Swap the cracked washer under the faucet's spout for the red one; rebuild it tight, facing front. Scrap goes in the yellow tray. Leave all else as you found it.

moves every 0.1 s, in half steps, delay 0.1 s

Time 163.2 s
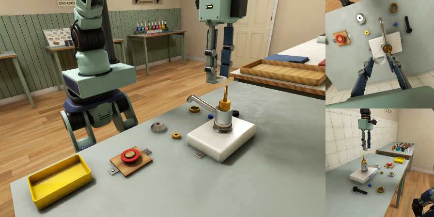C526 R530535366500600500576499565047e459444414

R419516435499500502500
R422534440
R432552448
R444572457
R460586470e491520465
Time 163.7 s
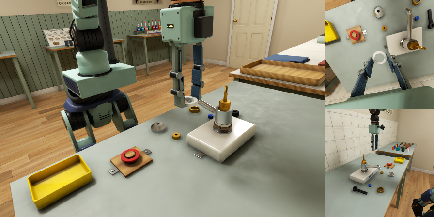C526 R510547351500600500576500565047e451444408

R479596481
R490604490
R497604498
R500600500
R500586500
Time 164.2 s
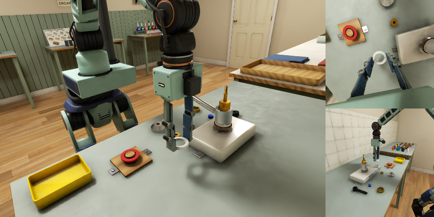C526 R507575348500600500576500565047e455454398

R500570500
R500554500
R500536500
R500518500
hold
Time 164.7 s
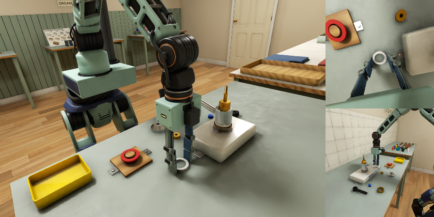C526 R507587348500600500576500565047e458460394

R500506500
hold
R500506500500500500515
hold
hold
hold
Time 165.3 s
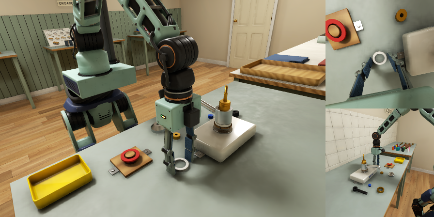C526 R507588348500600500576500565062e458460394

hold
hold
R500476500
R500448500
R500420503
R502406504
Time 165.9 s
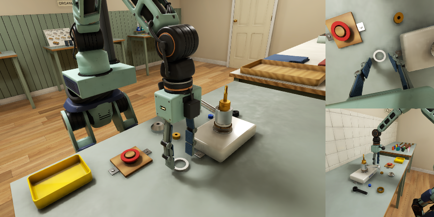C526 R507578348500600500576500565062e456455397

R507402510
R515402519
R529412535
R539422548502500501472
R549440561
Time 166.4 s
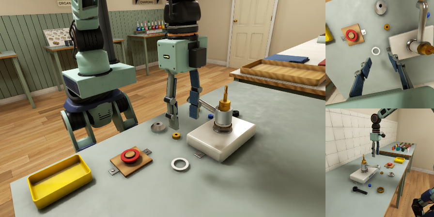C526 R513552355500600500576500565060e453444408

R558458569
R564476577
R564490577e521498521
R564498577
R558510572501502498500
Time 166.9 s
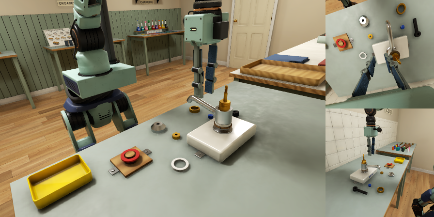C526 R530546376500600500576500565034e459442416

R543536553
R524562528
R510574510
R502570501
R500552500
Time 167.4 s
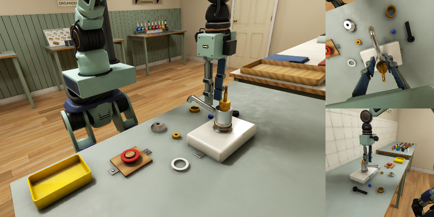C526 R536561384500600500577500564034e466447415

R500536500
R500518500
hold
hold
R498500499500500500466
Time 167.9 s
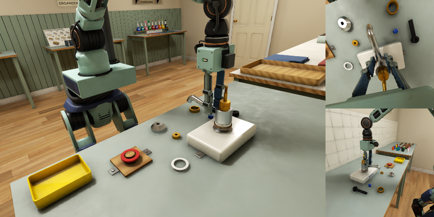C526 R536566384500600500577500564034e468449414

hold
R500500500
hold
hold
hold
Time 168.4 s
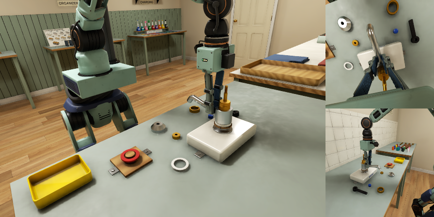C526 R536566384500600500577500564018e468449414

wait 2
R500476500
R500448500
R500420500
R500404500
R499396502
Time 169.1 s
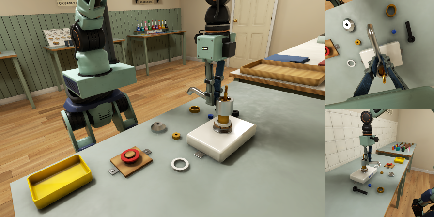C526 R536553384500600500577500564018e463444418

R496398505
R485418519497500498500
R470444535492500494500
R452474556487500490500
R439504569487498487500
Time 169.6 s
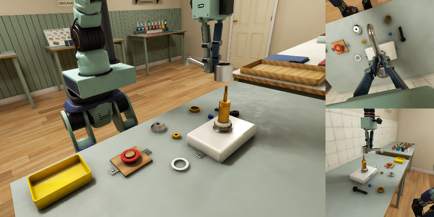C526 R531532389504600496577500564018e451433431

R442536566487498487500
R449560557489500491500
R467580540494500495500
R484592521497500498500
R492602507
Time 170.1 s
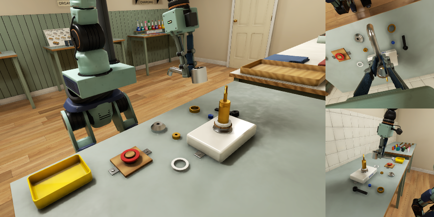C526 R519547404514598485576499565018e443428440

R498600503
R499600502
R500598500
R500586500
R500566500
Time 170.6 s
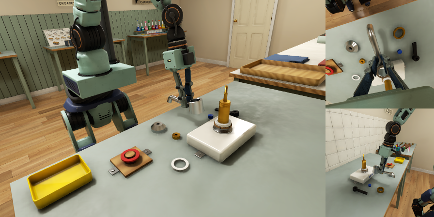C526 R518575405513598485576499565018e460437431

R498548499
R498534499
R500516500
hold
hold
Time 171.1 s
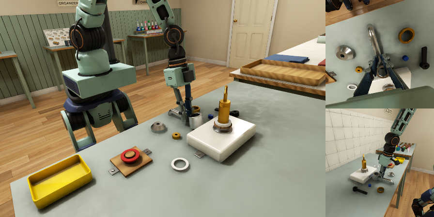C526 R518584404514598485576499565018e466440430

R500508500500500500516
hold
hold
hold
hold
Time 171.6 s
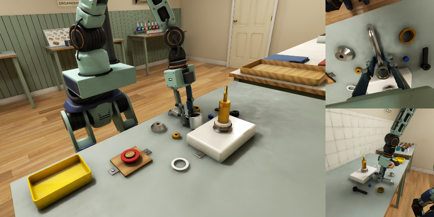C526 R518586404514598485576499565034e467441430

hold
hold
hold
R500474500e475488496
R500446500
R497420500
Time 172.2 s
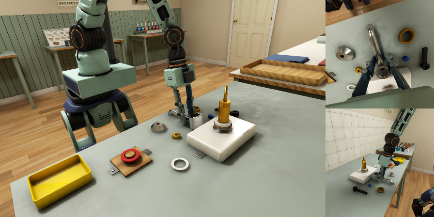C526 R518582404514598485576499565034e462438430

R500406500
R501400498
R506398495502500501500
R515402484503500502500
R526406469506500505528
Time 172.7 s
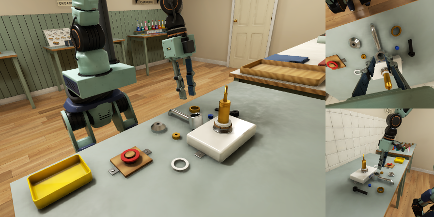C526 R519555403514598485576499565034e445429438

R538424456508500506500
R552436442508500509500
R560458432510500510500
R564476426511500511500
R564498423511500511500
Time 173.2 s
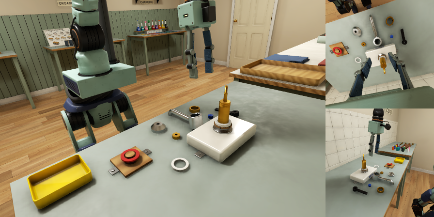C526 R531537389506600493576500565062e455436425

R559520429510500507500
R543554450506500505500
R524584473
R509598492500500500500e523534470
R501598498
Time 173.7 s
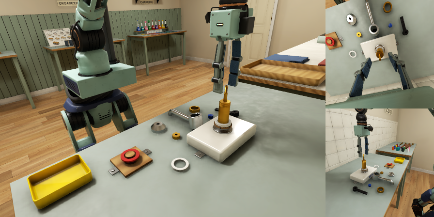C526 R543550376500600501576500565062e469451411

R498592499
R500576500
R500554500
R500538500
R500518500
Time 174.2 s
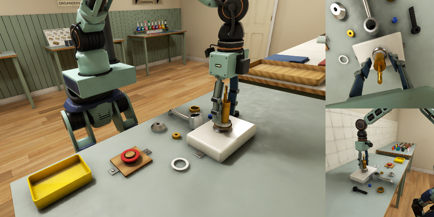C526 R543570376500600500576500565062e473458408

hold
hold
R500500500500500500477
hold
hold
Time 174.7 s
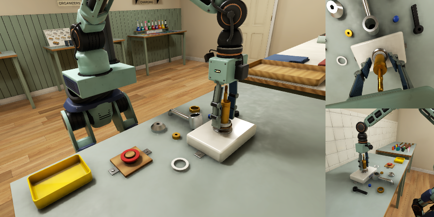C526 R543572376500600500576500565054e473458408

hold
hold
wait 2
R500500500500500500490
hold
hold
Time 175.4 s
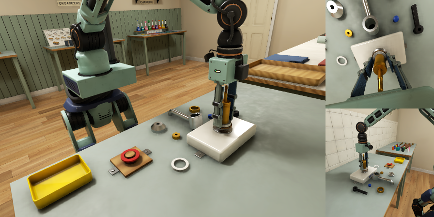C526 R543572376500600500576500565047e473458408

hold
hold
R500474500
R500446500
R500420500
R500406500
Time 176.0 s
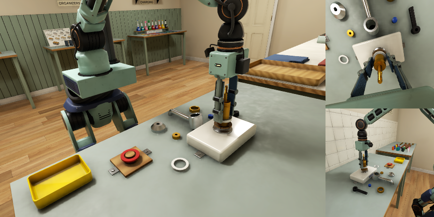C526 R543564376500600500576500565047e470454410

R500398500
R499398504
R501414521
R504436544
R508466575
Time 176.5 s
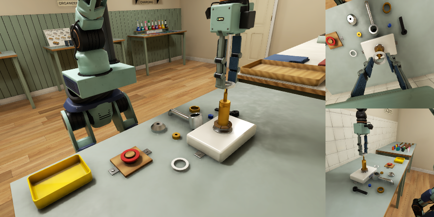C526 R543538379500600500576500565047e465446417

R510490596
R511500604
R510500606
R508500604
R509502603e497488530
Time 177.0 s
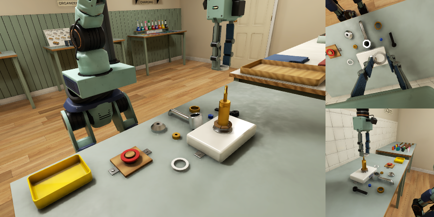C526 R545535405500600500576500565047e464439429

R511506604e501492528
R509514600e505496529
R508530597e512500527
R509548587e520506520
R508570569
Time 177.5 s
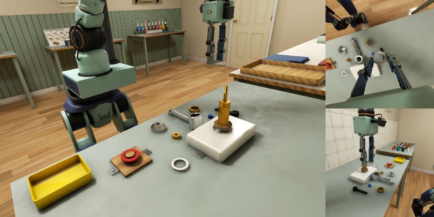C526 R548540433500600499576500565047e467439436

R505588552
R502596530
R501602516
R502604504
R502602501
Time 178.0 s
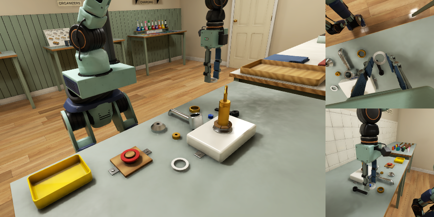C526 R549566444499600500576500565047e478447436

R500590497
R498570499
R498552499
R502536501
R500518500
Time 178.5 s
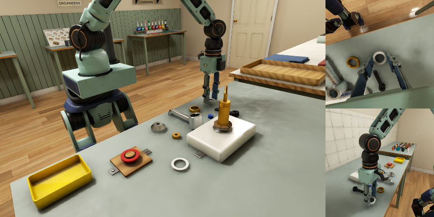C526 R549586443500600500576500565047e487455435

hold
hold
R500504500500500500515
hold
hold
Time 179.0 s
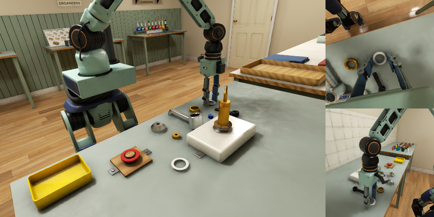C526 R549588444500600500576500565058e487455435

hold
hold
hold
R501474498
R500446500
R499422502
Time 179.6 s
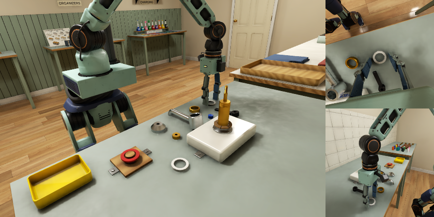C526 R549582443500600500576500565062e484452436

R500408500e457460500
R500398497e454460500
R498400493e455464503
R498400483
R498406470500500500506
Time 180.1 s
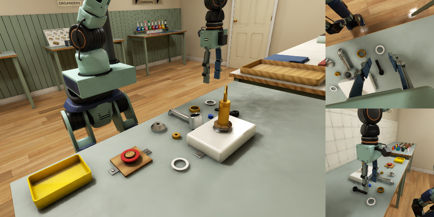C526 R549555442501600500576500565062e471441437

R496416449
R494428432
R492450416500500503500
R492466406
R492482398
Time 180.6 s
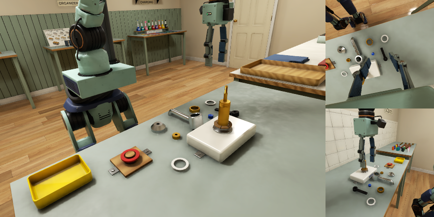C526 R547537422500600500576500565068e464438432

R491494397
R491500397
R491500397
R492500396
R491504397
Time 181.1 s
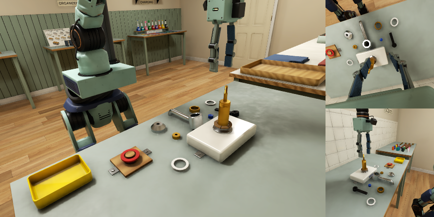C526 R544536394500600501576500565068e465443422

R492514406
R492530418
R497560448
R500586477
R501600496
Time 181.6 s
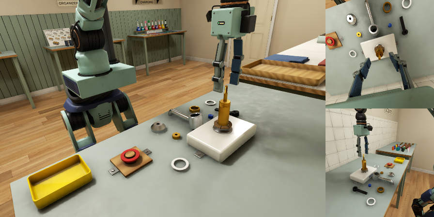C526 R543549375500600501576500565068e468451412

R500602500e517530478
R500588500e514528478
R500572500
R500554500
R500536500
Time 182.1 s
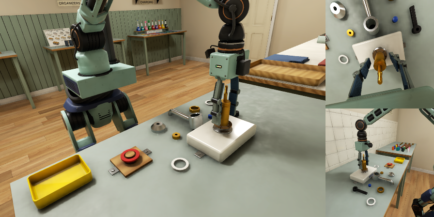C526 R543571375500600500576500565068e473458407

R499518502
hold
hold
R501498498500500500480
hold
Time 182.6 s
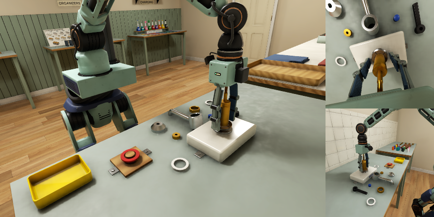C526 R543574375500600500576500565068e474459407

R500500500
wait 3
R500500500500500500494
hold
hold
R500474500
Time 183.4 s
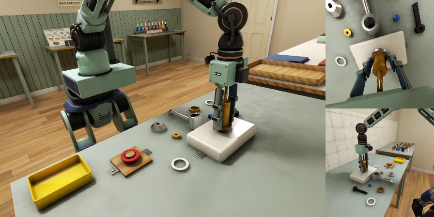C526 R543574375500600500576500565053e474459407

R500444500
R499416502
R499402502
R500396500500500500500
R497396498
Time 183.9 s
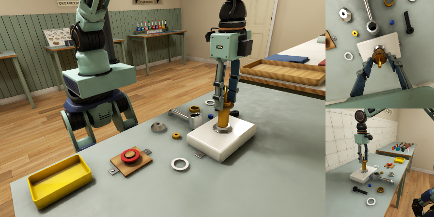C526 R543551375500600500576500565053e468451412

R479410494
R457432487
R430464476
R409492468
R397506464
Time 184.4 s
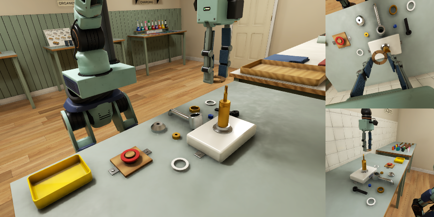C526 R528536370501600500576500565053e456441416

R398510465
R400514466
R400520466
R403524466
R400530466e460492497
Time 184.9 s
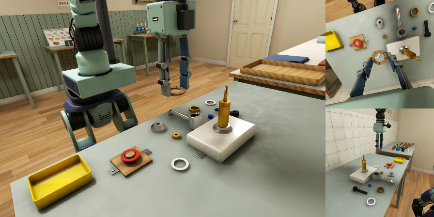C526 R501541361501600500576499565053e443435418

R402534467e462494494
R404534467e468496493
R404534467499500502500e470500492
R403536466
R403536466
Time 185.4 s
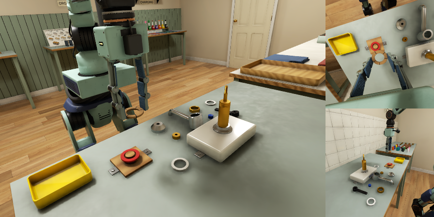C526 R474550352501600500576500565053e433435416

R404536467
R406534468
R402534467
R403534466
R404538467
